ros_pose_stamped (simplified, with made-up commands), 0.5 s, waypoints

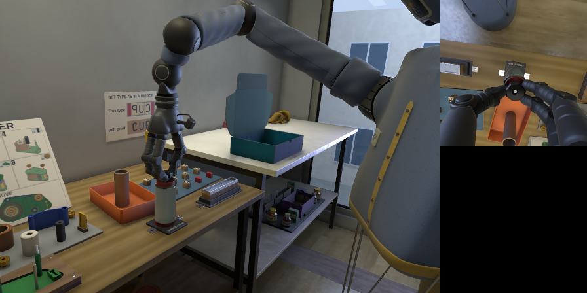R 699 -3 160, 0 0 -100, 41 91 0, 26, tips 0 -24 176, 15 26 177, -15 23 177. Camera 460 765 438, 12 -96 -25, -99 -14 5
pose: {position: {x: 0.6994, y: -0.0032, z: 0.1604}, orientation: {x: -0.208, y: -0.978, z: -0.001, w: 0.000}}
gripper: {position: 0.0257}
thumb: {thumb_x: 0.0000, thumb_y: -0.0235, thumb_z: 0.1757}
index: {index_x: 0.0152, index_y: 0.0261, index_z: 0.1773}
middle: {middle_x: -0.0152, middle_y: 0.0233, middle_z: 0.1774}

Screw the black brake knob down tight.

pose: {position: {x: 0.6970, y: -0.0005, z: 0.1601}, orientation: {x: -0.610, y: -0.792, z: -0.001, w: 0.001}}
gripper: {position: 0.0116}
thumb: {thumb_x: 0.0000, thumb_y: -0.0174, thumb_z: 0.1737}
index: {index_x: 0.0152, index_y: 0.0212, index_z: 0.1763}
middle: {middle_x: -0.0152, middle_y: 0.0183, middle_z: 0.1764}
